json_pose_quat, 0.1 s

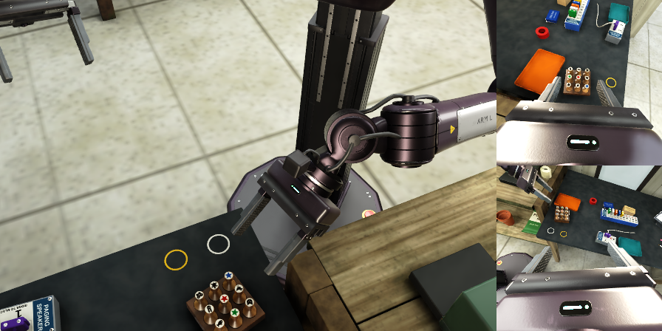R 491 -297 1129, 47 62 -63, 88 -43 23, 110. L 552 74 970, 68 -35 -65, -46 -89 0, 70. Camera 879 222 1599, -57 -28 -78, -44 90 0
{"right": {"position": [0.491, -0.297, 1.129], "rotation": [0.135, -0.739, -0.517, -0.410], "gripper": 0.110}, "left": {"position": [0.552, 0.074, 0.970], "rotation": [0.099, 0.882, -0.214, 0.407], "gripper": 0.070}}

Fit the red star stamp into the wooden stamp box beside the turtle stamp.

{"done": true}
